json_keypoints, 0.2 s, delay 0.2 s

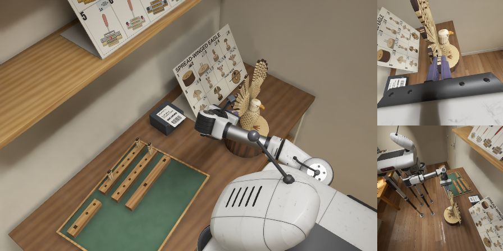R 499 -471 1171, 1 -82 -57, -100 -2 2, 6. Base. Camera 82 341 2209, 39 -50 -78, -80 -60 -1
{"arm": {"points": [498.4, -371.8, 1239.1, 512.3, -470.4, 1170.9, 486.2, -470.9, 1171.3]}, "base": [0.0, 0.0, 0.000]}

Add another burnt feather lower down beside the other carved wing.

{"arm": {"points": [507.7, -371.3, 1238.9, 519.4, -469.9, 1170.8, 499.4, -470.4, 1171.1]}, "base": [0.1, -0.2, 0.000]}
